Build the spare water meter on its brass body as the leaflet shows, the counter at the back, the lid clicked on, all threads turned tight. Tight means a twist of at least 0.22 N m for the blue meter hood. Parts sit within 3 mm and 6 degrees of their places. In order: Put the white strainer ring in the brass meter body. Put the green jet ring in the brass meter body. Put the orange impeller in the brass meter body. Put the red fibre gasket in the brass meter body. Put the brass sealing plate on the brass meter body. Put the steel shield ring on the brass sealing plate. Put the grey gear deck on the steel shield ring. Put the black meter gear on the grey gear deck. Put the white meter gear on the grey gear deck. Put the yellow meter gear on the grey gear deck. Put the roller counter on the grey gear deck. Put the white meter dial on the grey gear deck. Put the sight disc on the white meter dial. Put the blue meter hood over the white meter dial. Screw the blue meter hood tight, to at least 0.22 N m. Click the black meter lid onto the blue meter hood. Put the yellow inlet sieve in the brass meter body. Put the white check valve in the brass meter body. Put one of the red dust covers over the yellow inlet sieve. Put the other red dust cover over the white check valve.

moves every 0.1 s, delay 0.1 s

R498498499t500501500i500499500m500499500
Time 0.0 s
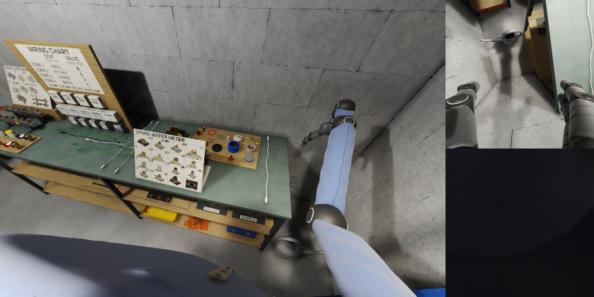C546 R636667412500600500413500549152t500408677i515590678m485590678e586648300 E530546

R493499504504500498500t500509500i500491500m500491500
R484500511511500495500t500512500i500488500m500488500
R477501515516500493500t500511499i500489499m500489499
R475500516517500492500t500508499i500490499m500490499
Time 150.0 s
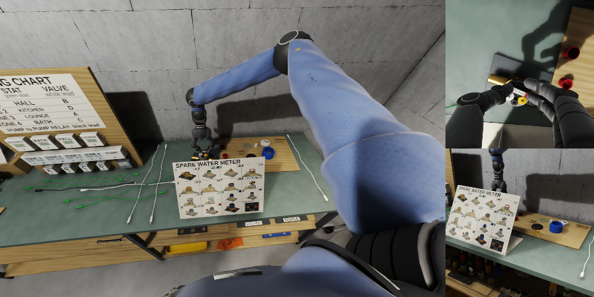C547 R466683420502600496599499513023t500476676i515518676m485526678e550540387 E484546

R498499499
R498499499
R498500499
R499501499
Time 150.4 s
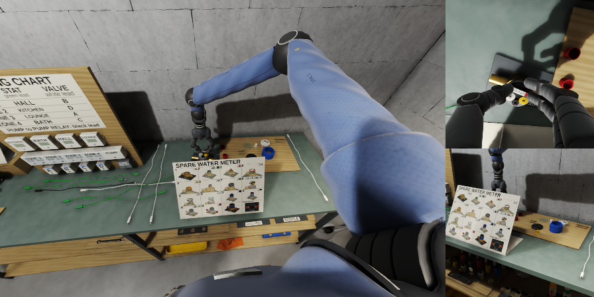C547 R466683420502600496599499513023t500476676i515518676m485526678e550540387 E484546

hold
R500502499
hold
R500501498
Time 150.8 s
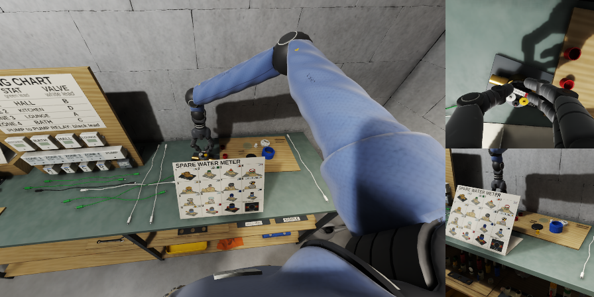C547 R465683421502600496599499513023t500476676i515518676m485526678e550540387 E484546

hold
hold
hold
hold
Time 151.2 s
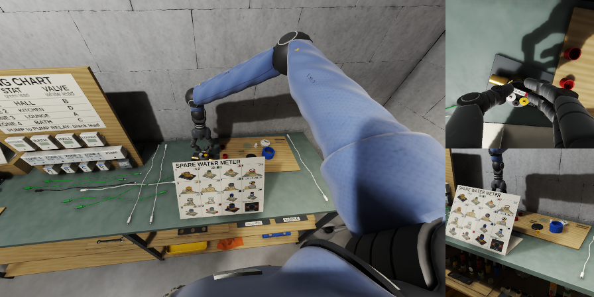C547 R465683420502600496599499513023t500477676i515518676m485526678e550540387 E484546

R500501499500501500500
hold
hold
R500502498
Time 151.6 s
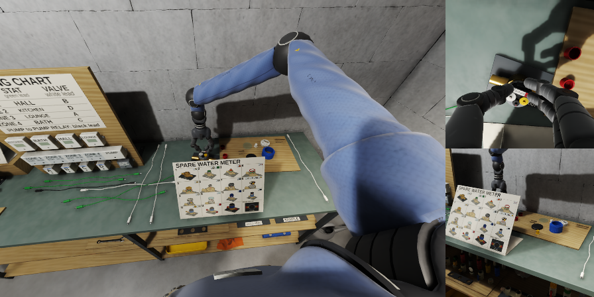C547 R465683421501600496599499513023t500477676i515518676m485526678e550540387 E484546

hold
R500500498
R500499498
R499499499
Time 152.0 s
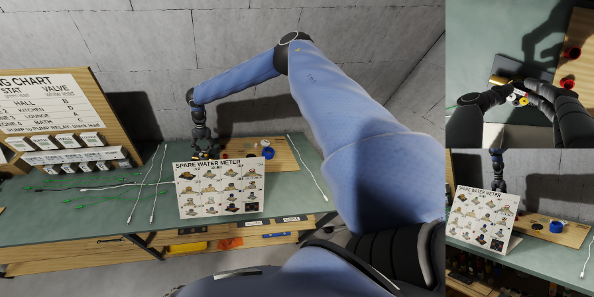C547 R466683420501600496599499513023t500477676i515518676m485526678e550540387 E484546

hold
hold
R498500498
hold
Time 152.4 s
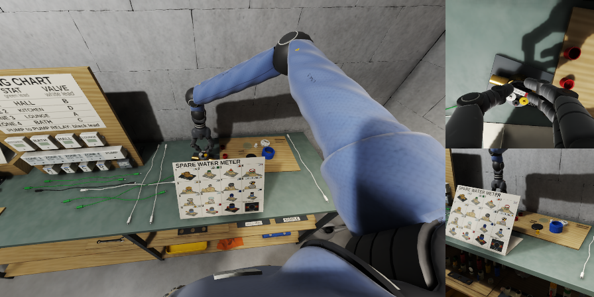C547 R465683420501600496599499513023t500477676i515518676m485526678e550540387 E484546

R499501499
hold
R499502499
R500502498
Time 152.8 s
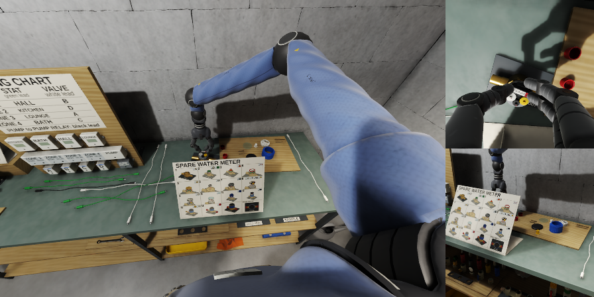C547 R465683421501600496599499513023t500477676i515518676m485526678e550540387 E484546

hold
Rt500504499m500489497
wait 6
Rt500502500m500492498
Rt500501500m500498500
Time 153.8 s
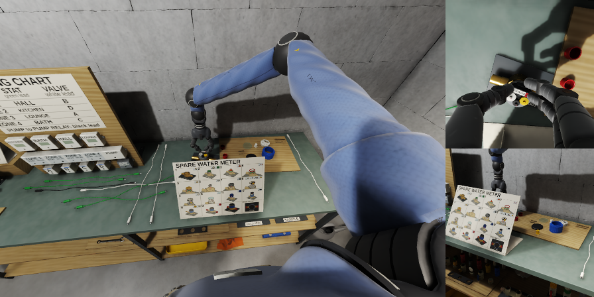C547 R465683421501600496599499513023t500477676i515518676m485527678e550540387 E484546

Rt500499500i500501500m500501500
Rt500497500i500503500m500502500
Rt500496500i500504500m500503499
Rt500496500i500505500m500503499
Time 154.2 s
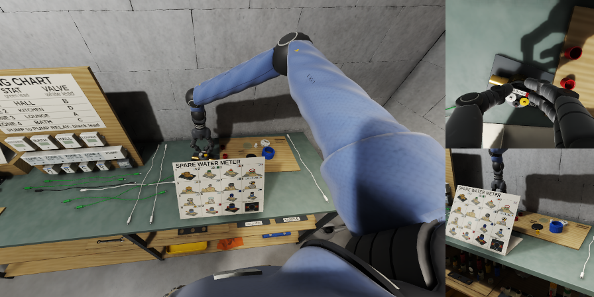C547 R465684420501600496599499513028t500474676i515520676m485529678e550541387 E484546

Ri500503500m500503500
Rt500498500i500505501m500500501
Rt500498500i500506501m500498500
Rt500498501i500505502
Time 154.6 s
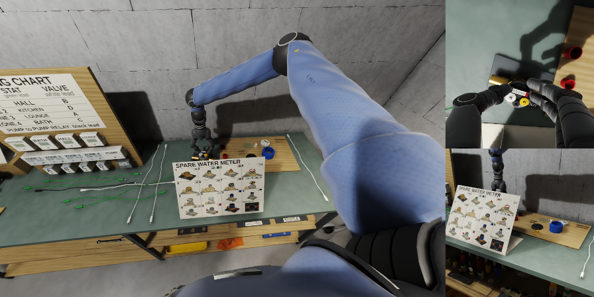C547 R465684420502600496599499513035t500471676i515525677m485531678e550540387 E484546

Ri500504501
hold
hold
R500491499
R502483500500502500500t500496500i500504500m500504500
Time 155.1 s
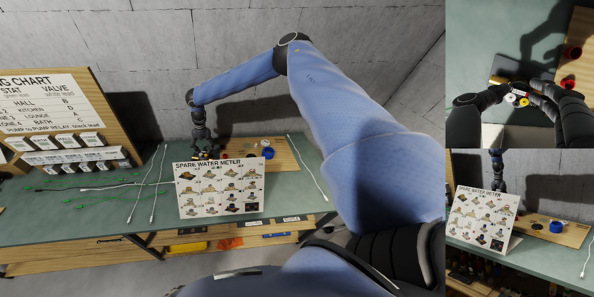C547 R465684420502600496599499513038t500469677i515529678m485530678e550540387 E484546

R515481504501513500500t500487500i500513500m500512500
R530486509501526499500t500485500i500515500m500514500e527500499
R540492513500535499500i500511500e536504498
R542495514500538499500
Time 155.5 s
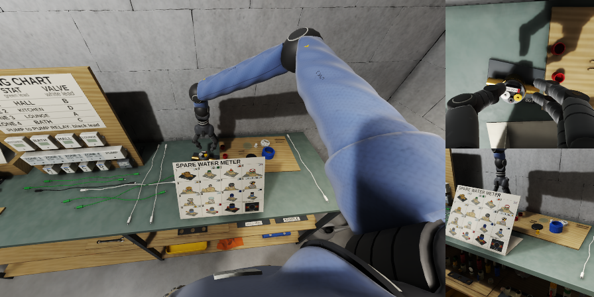C547 R474677423501600497599498487062t500457677i515541678m485541678e562538386 E484546

R542498513501539498500
R541499512501540498500
R538499511501540499500
R538499511501539499500
